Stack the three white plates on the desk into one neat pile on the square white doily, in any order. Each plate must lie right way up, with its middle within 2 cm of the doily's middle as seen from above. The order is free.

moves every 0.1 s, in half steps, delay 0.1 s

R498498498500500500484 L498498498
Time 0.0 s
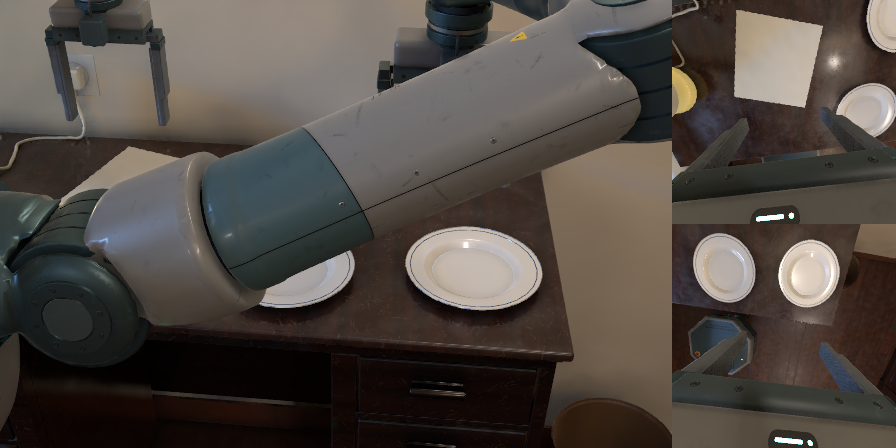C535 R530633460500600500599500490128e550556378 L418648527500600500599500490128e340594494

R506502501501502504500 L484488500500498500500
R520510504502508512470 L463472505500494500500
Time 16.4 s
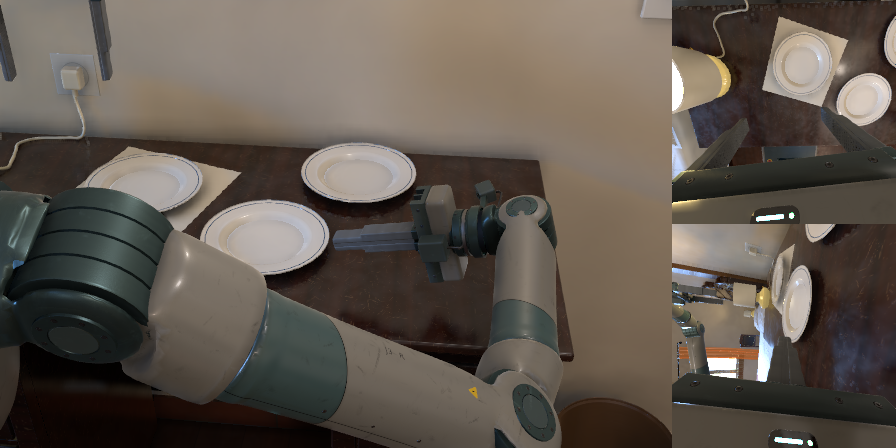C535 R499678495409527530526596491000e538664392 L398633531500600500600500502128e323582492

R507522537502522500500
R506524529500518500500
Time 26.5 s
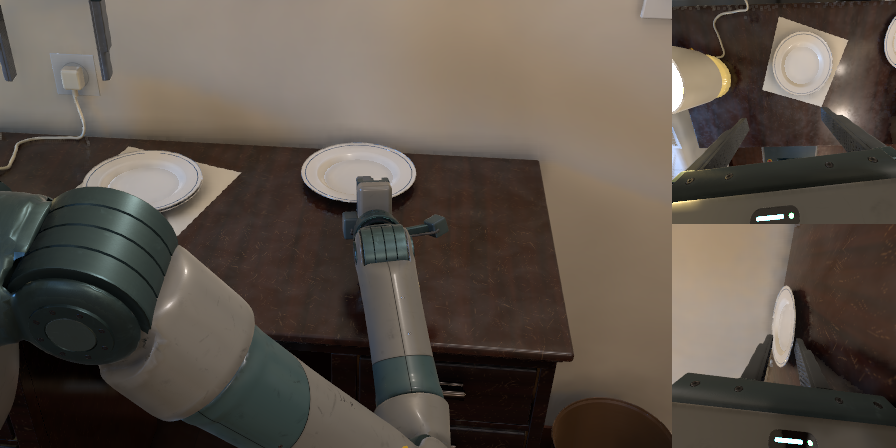C535 R510688540493527596502596473039e517686392 L398633531500600500600500502128e324582492

R497498528e498492534
R496498518
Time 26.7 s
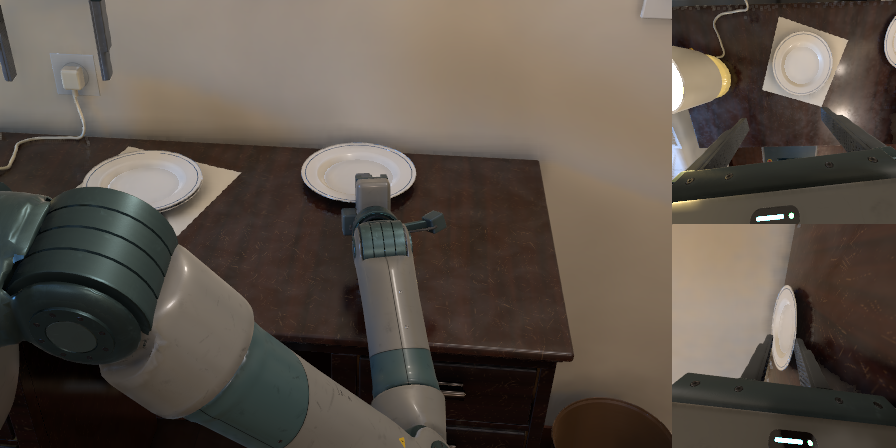C535 R509689543493527596502596473039e517685395 L398633531500600500600500502128e324582492

hold
hold
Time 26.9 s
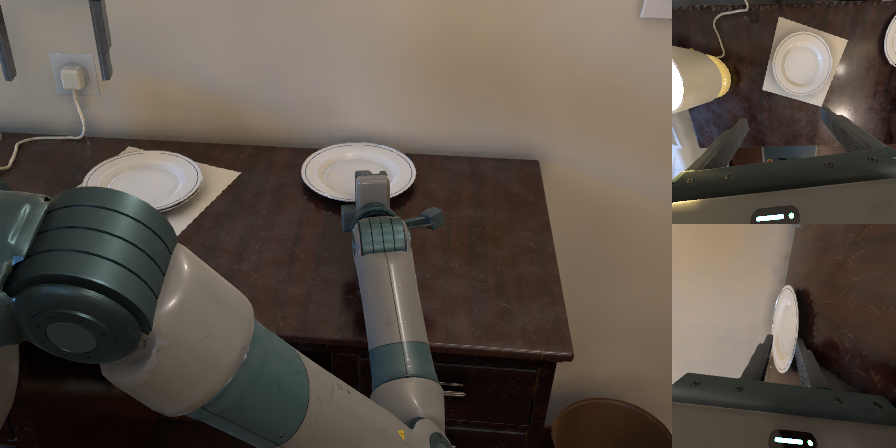C535 R509689545493527596502596473039e517685396 L398633531500600500600500502128e324582492

R498496500500500500461
hold
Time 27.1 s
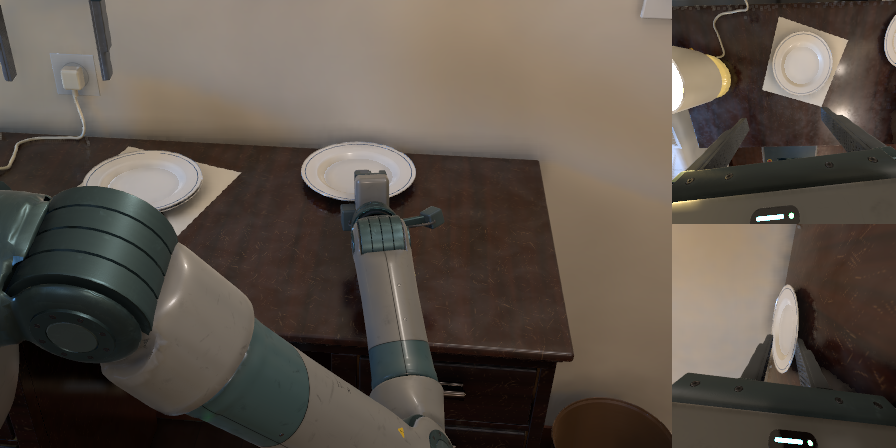C535 R509689545493527596502596473039e517685396 L398633531500600500600500502128e324582492

hold
hold
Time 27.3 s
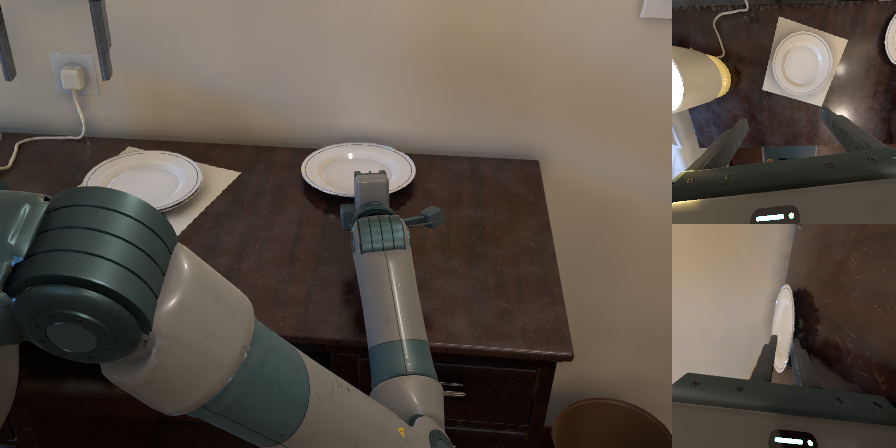C535 R509689545493528596502596472004e517685396 L398633531500600500600500502128e324582492

R498490498
R498472498
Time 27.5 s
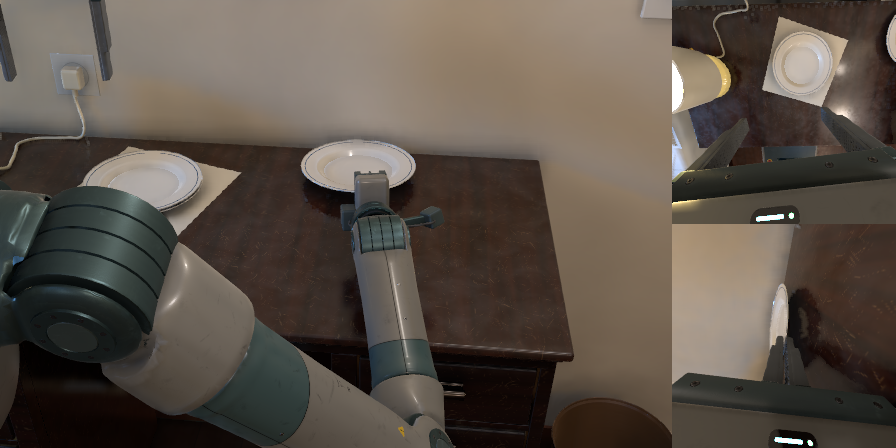C535 R509689545493528596502596472004e517685397 L398633531500600500600500502128e324582492

R498454498
R498440498
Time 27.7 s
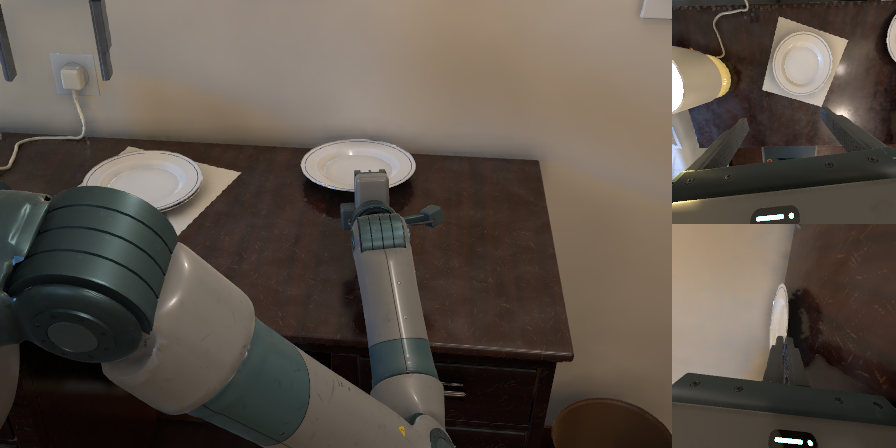C535 R509687545493529596502596471004e517684397 L398633531500600500600500502128e324582492

R498440498504500500500
R498456498506500501500
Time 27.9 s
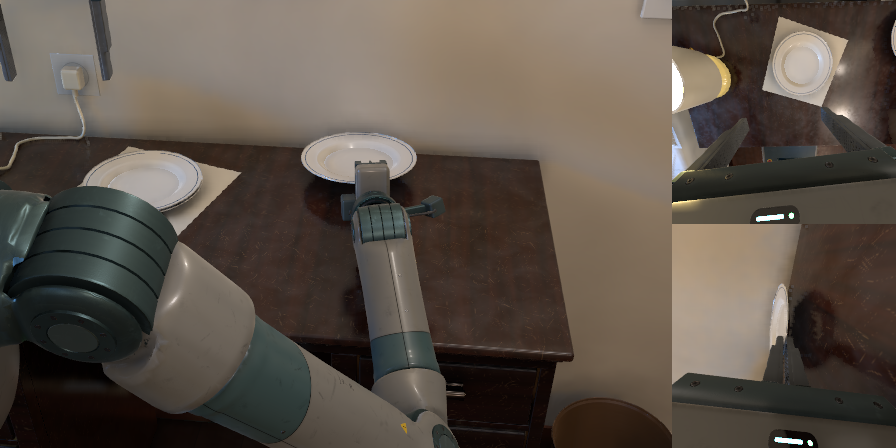C535 R509682545493529596502596471004e518683398 L398633531500600500600500502128e324582492

hold
hold
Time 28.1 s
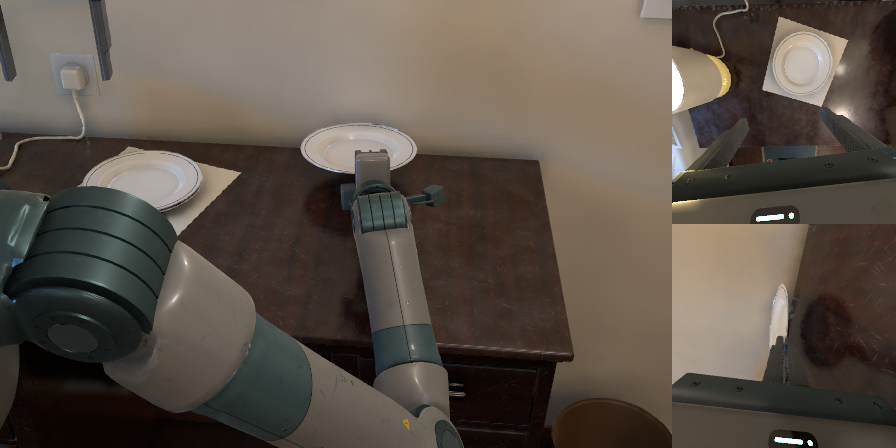C535 R509679545493528596502596472004e519683398 L398633531500600500600500502128e324582492

hold
R472484497502492500500
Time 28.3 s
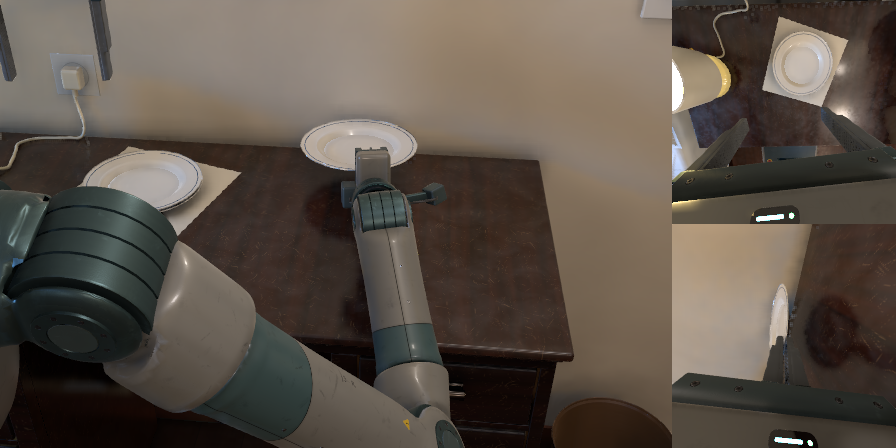C535 R509679545493528596502596472004e519683398 L398633531500600500600500502128e324582492

R444474497500482500500
R410460495498472498500
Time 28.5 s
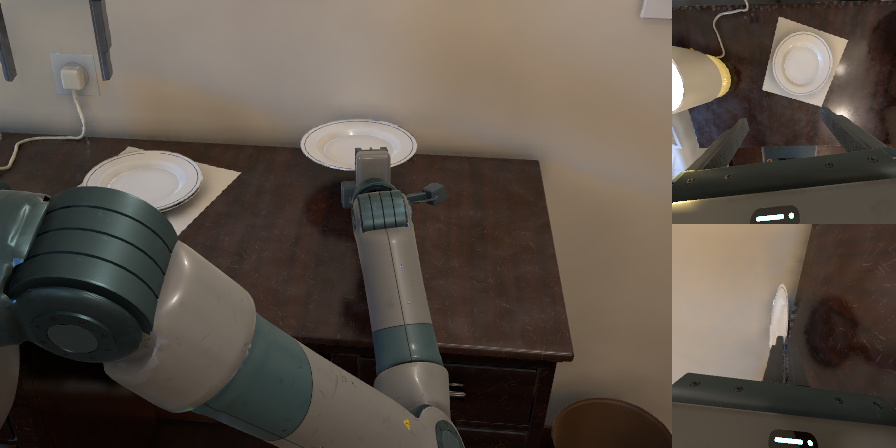C535 R507678545491528596502596472004e520682399 L398633531500600500600500502128e324582492

R386456494498464498500
R370456492498460498500
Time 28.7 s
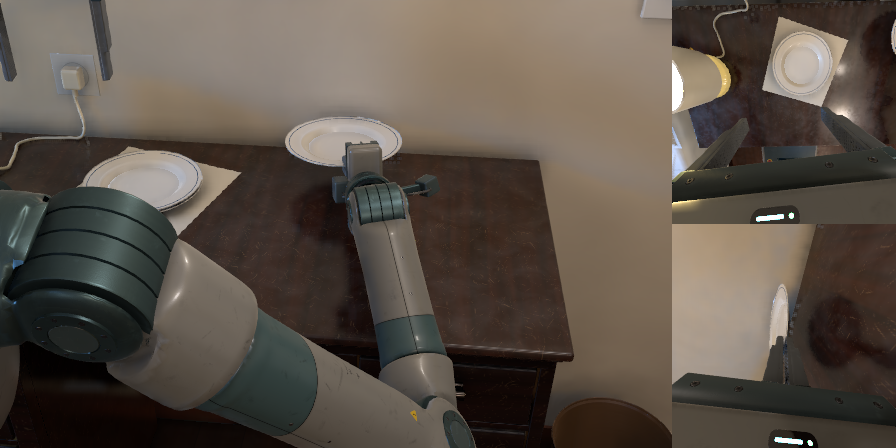C535 R499675545483529594506596471004e523678401 L398633531500600500600500502128e323582492

R362460493498456500500
R360470493498456498500
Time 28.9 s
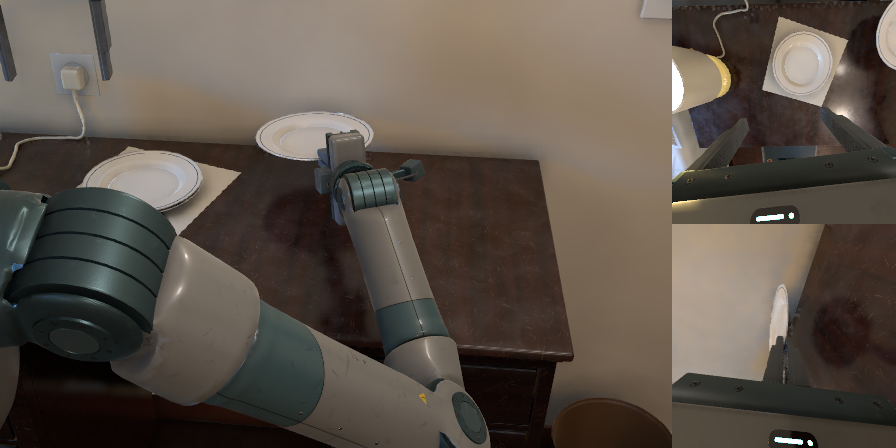C535 R488672544471531591510595471004e526674404 L398633531500600500600500502128e323582492

R360480493496456498500
R360488493496456498500
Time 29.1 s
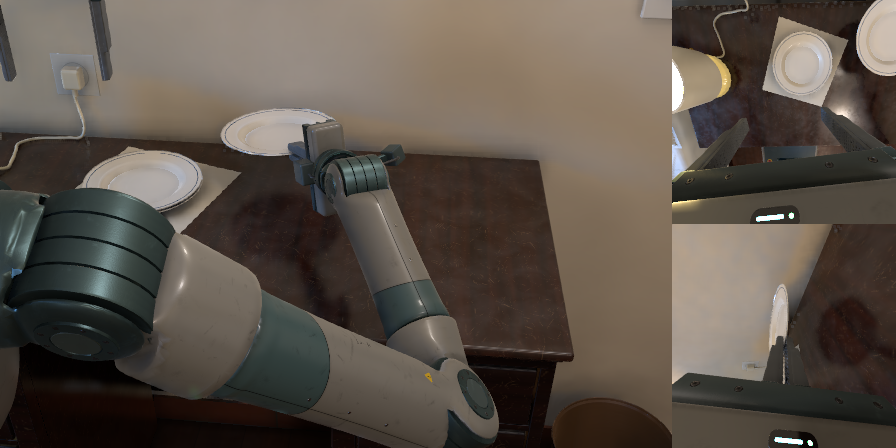C535 R476670544460533586514595471004e527671409 L398633531500600500600500502128e324582492

R358492492498454498500
R358496492498454498500
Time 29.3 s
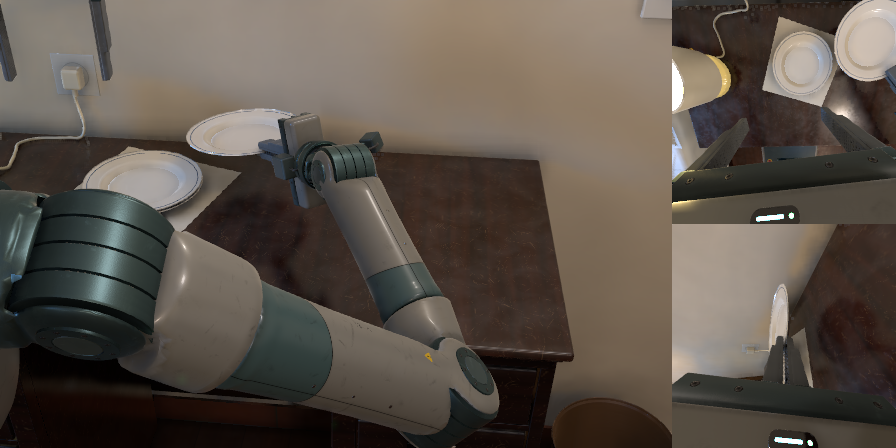C535 R464669543449535579519594471004e526669415 L398633531500600500600500502128e324582492

R358500492498456498500
R360508493498458498500
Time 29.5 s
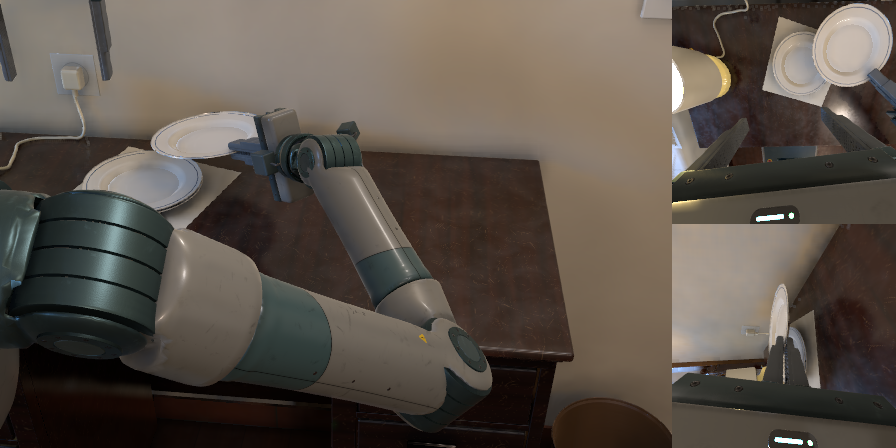C535 R452669543439536570524593473004e523668421 L398633531500600500600500502128e324582492

R370518494498460498500
R408536495500472498500
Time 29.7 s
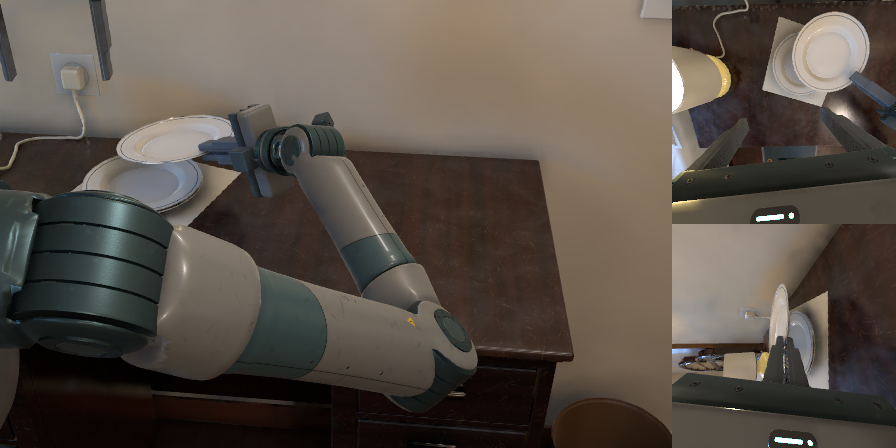C535 R440671542431538562529593475004e519668427 L398633531500600500600500502128e324582492

R450552496
R482556496502496500500
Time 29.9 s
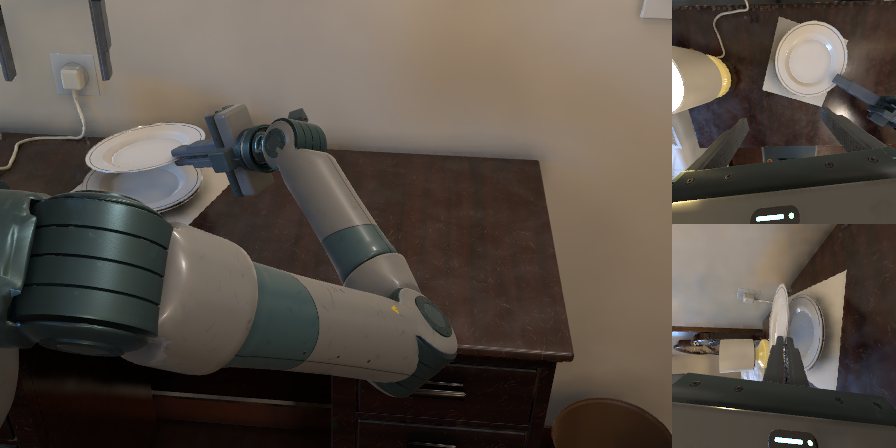C535 R433674542426539555532592477004e515669429 L398633531500600500600500502128e324582492

R497546496500498502514
R498524498
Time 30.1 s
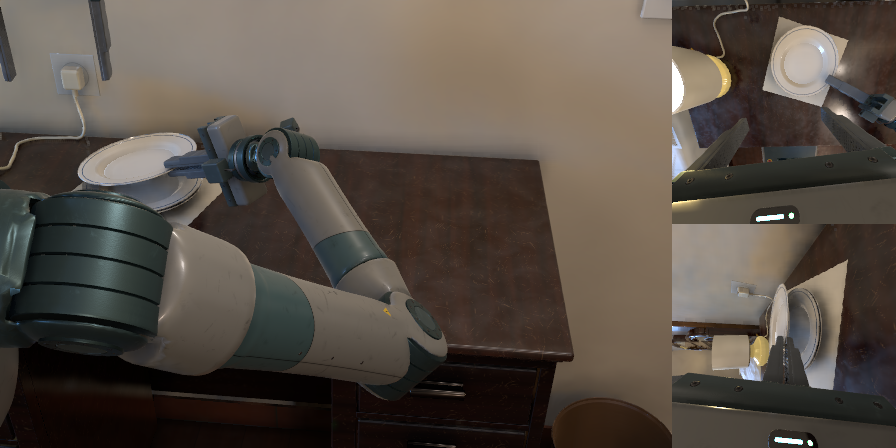C535 R432680542426539555532592478007e514671428 L398633531500600500600500502128e324582492

hold
hold
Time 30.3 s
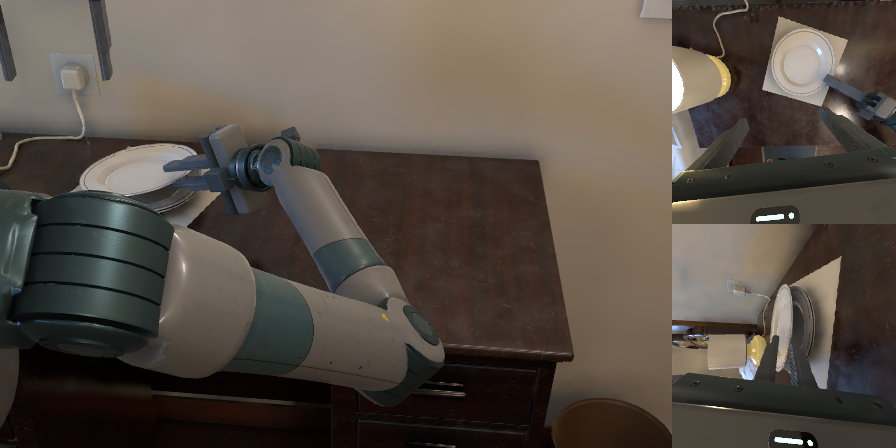C535 R432682542425539554532592478018e514672428 L398633531500600500600500502128e324582492

hold
hold
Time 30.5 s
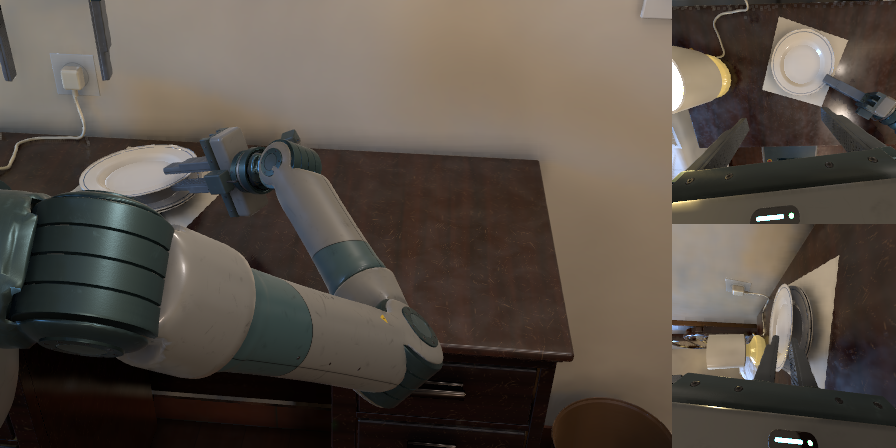C535 R432682542425539554531592478018e514672428 L398633531500600500600500502128e324582492

R498498498495502493500
R498500498488500484500
R498500498481500473500
